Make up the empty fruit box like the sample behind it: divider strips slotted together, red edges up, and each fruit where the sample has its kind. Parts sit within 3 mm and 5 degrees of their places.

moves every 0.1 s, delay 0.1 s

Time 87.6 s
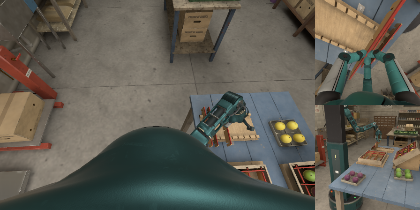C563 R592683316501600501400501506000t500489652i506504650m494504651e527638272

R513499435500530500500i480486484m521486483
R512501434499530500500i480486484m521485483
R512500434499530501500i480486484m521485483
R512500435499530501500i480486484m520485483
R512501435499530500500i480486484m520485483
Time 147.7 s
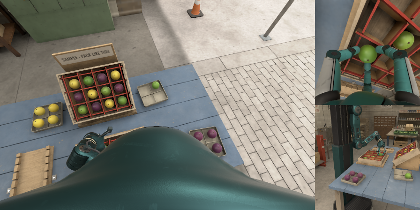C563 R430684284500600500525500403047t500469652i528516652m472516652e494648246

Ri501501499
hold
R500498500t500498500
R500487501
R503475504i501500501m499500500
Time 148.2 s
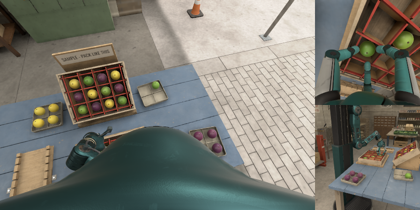C563 R430683284500600500525500403050t500467652i529517651m471517652e494648247

R518475515500503499500t500499500m499501500
R535481527500507499500t500499500i501501501
R545490534500508500500m499501500
R549497537500509500500t500499500
R550500538500509499500
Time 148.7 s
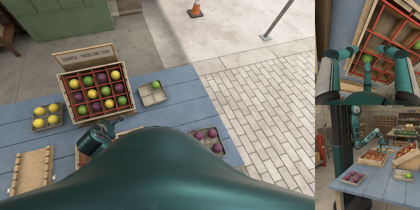C563 R446673296499600500516500401052t500466652i530517652m470517652e496648247

R548500539500509499500
R547500540501509499500
R545500542501509499500
R541501546501509499500
R537500551501510500500
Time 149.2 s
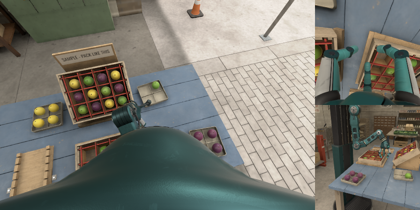C563 R472673318500600499498499400053t500465652i530517652m470517652e497648248

R531500555501510500500
R526500557501509499500
R521500559501509499500
R516500561501509499500
R514500562501509499500
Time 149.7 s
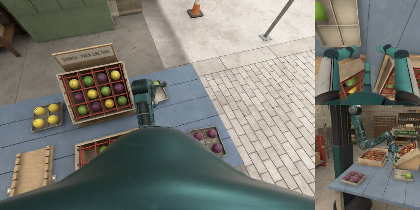C563 R488673348500600499480499402053t500465652i530517652m470517652e494644269

R514499562501509500500
R514499561501509500500
R513501559501509499500
R510508548501507499500
R507515534502505500500
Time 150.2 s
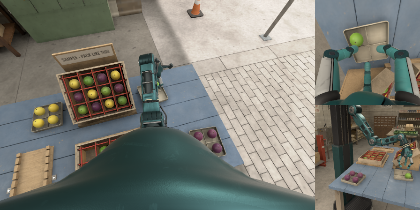C563 R496674380500600499464499407053t500465652i530517652m470517652e494630297

R503520519502503500500
R499521508
R498514502
hold
hold
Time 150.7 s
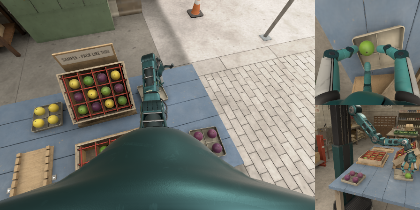C563 R498682387500600500461500408053t500465652i530517652m470517652e495623305

R499500500
hold
hold
R498510501t500497500i503502500m497502500
R497520502
R498520501
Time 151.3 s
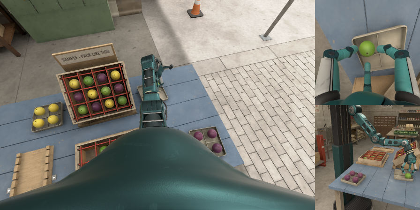C563 R497685388500600500461500408056t500464652i531518653m468518652e494623305

R499516501
R500510500
hold
hold
hold
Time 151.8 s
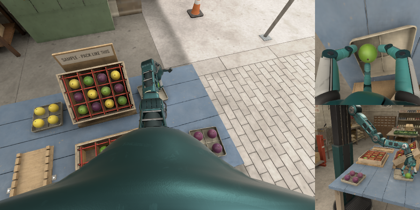C563 R497691388500600500461500408060t500462652i533519653m467519652e494622307

Rt500504501i496497500m504498500
hold
Rt500504500i496497500m504498500
Rt500506500i496497500m504498500
Rt500506500i496497500m504498500
Rt500501500i499500500m504498500
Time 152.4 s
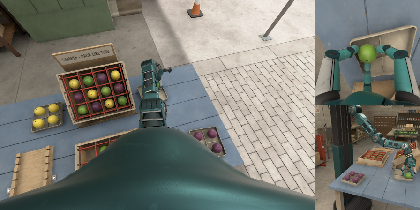C563 R497691388500600500461500408050t500467653i529517653m471517652e494622306

Rt500504499i495497499m504498499
Rt500510496i487493495m511494496
Rt500517494i480488491m518490492
Rt500518493i478487490m520488491
R500492500i479488490
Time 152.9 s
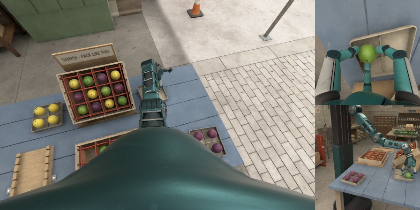C563 R497691388500600500461500408044t500470652i526515652m474515652e494622306

R500479500i480488491
R500464499
R499449498i481489491
R496450486500497500500
R492467465499493500500
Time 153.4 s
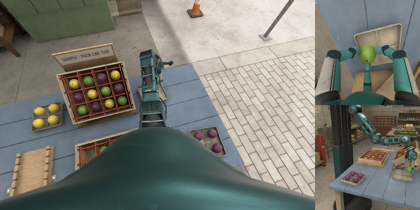C563 R497673387500600501462501408042t500471652i525515652m475515652e494623305

R489485448499489500500
R487494440499487500500
R485499437499487500500
R485501436499486500500
R485501436498486500500
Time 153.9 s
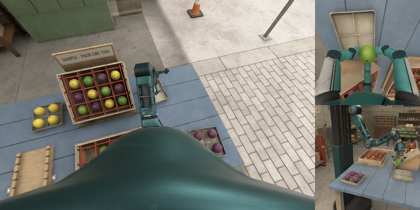C563 R489667358500600502482502402042t500471652i525515652m475515652e494638284

R484501437498487500500
R481501438499487500500
R477501438499486500500
R474501439498486500500
R471501442498486500500
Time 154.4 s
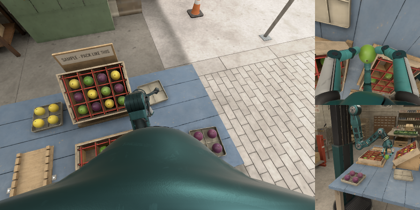C563 R478667324501600501508501400042t500471652i525515652m475515652e495647256

R467501444499486501500
R464500446499486501500
R462500447499487500500
R461501447499487500500
R461501447498486501500
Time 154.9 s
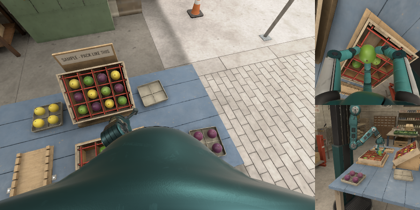C563 R459667294501600501533501406042t500471652i525515652m475515652e503648240

R461501448498486501500
R460501448499487501500
R460500447499487501500
R460500447499487500500
R461501448499487500500
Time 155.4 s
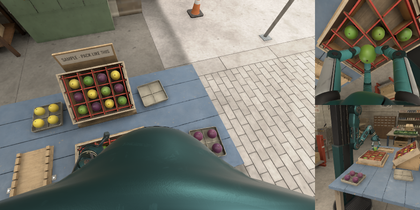C563 R438667266500600501556501417042t500471652i525515652m475515652e502648244

R464503452499488500500
R472507462499490500500
R481511474499492501500
R489517485t500515494i482488491m518489491
R495520493i482488491m518489491
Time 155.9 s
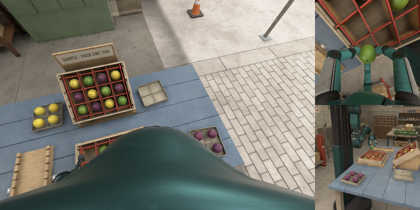C563 R422671246500600501570501429042t500471652i525515652m475515652e490648244

R499522498499500500500i482488491m518489491
R499522500i482488492m518489492
R500521500i482488492m517489492
R500516500i482488492m517489492
R500508500i482488492m517489492
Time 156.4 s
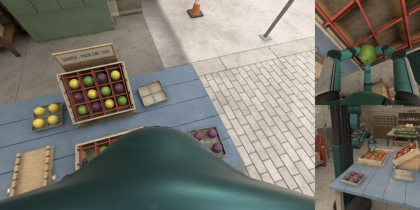C563 R422683245501600500570500429041t500471652i525515652m475514651e494648244

Ri482488491m517489491
Ri482488491m517489491
Ri482488492m517489492
Ri482488491m517489492
R502500500i482488491m517489492
R503500500i482487491m517489492
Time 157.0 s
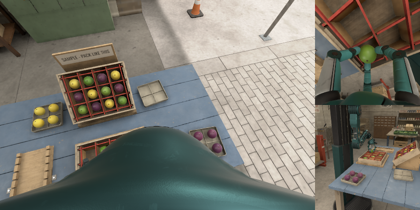C563 R422684245500600500570500429041t500471652i526515652m475514651e495648244

Ri482487491m517489492
Ri482487491m517489492
Ri482487491m517489492
Ri482487491m517489492
Rt500509497i489492496m511493496
Rt500502500i498499500m502499500
Rt500499500i501500500m499500500
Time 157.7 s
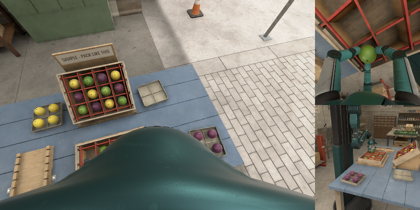C563 R422684245500600500570500429042t500471652i526515652m475514651e496648245

Rt500499500i501501500m499501500
Rt500498499i501501499m499501499
Rt500498499i501501499m499501499
hold
Rt500498500i502501500m498501500
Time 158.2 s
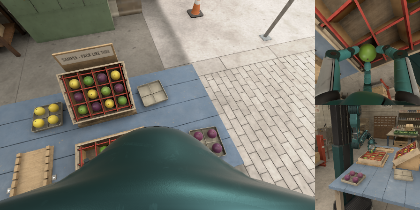C563 R422684245500600500570500429048t500468652i528516652m472516651e496648245

R500495500t500498501m498501501
R501482501
R506474508500503500500
R519476525500510500500
R530484541500516500500
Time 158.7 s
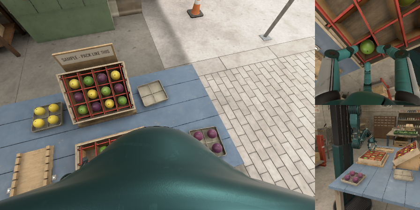C563 R423677246500600500569500428052t500465652i530517652m470517652e494648244

R536493548500519500500m499500500
R538498551500520499500
R538500551501520499500
R537501551501520499500
R537501551501520499500
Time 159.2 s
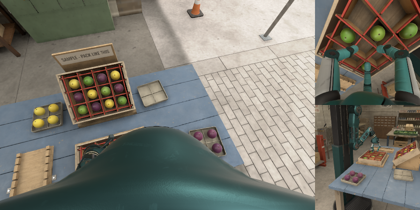C563 R442673271499600499540499409053t500465652i530517652m470518652e505648243

R537500551501520499500
R537500551501519499500
R538501552501520499500
R539501551502520499500
R542500547502521499500
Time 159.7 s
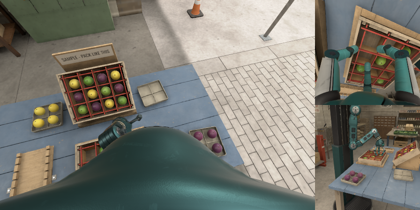C563 R463673299500600499504499400053t500465652i530517652m469518652e503648240

R548500540501522499500
R554500532501523499500
R559500521501523499500
R562500510501522499500
R563501499501521499500
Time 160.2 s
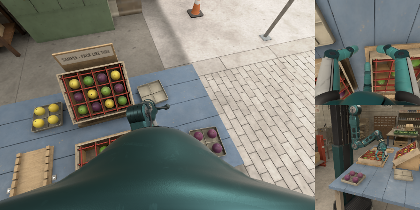C563 R491673317499600499463499407053t500465652i530517652m469518652e498648246

R563501493501521499500
R562500490500521499500
R562500490500520499500
R563500490500520498500
R563501489500520498500
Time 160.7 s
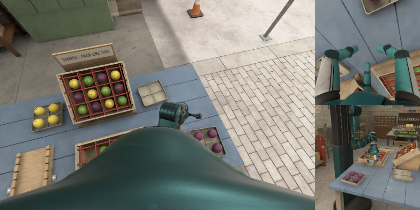C563 R525673314499600500430499428053t500465652i530517652m469518652e498648246

R563501489500520499500
R563500489500520499500
R563500490499520499500
R558503490499518499500
R546510492500515499500
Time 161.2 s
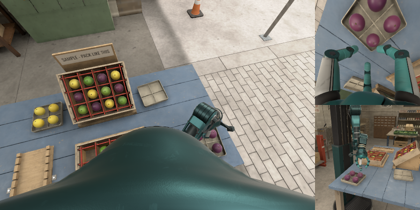C563 R559673307499600500409499459053t500465652i530517652m469518652e507647255

R532517495500511499500
R516522498
R505520499
R500512500
hold
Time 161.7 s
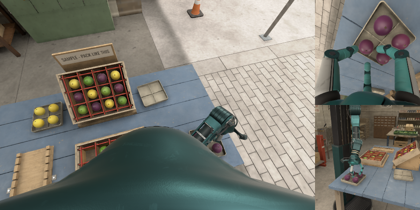C563 R574681304499600500403499475053t500465652i530517652m469518652e511646257

R500500501500500499500
hold
R500500500
R500504500t500497500i503502500m497502500
R501513502
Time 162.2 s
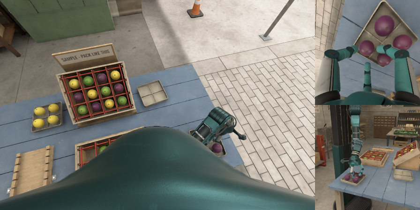C563 R574682304500600500403500475053t500465652i530517652m469518652e511646257

R501519503t500497500m498501500
R500519502
R500515500
R500508499
hold
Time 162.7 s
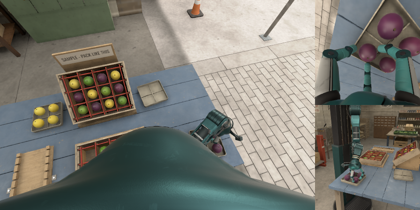C563 R574691305500600500403500475060t500462652i533519652m467519652e510646256

hold
hold
Rt500504500i497498500m504498500
Rt500505500
Rt500505500i497498500m504498500
Rt500505500i497498500m504498500
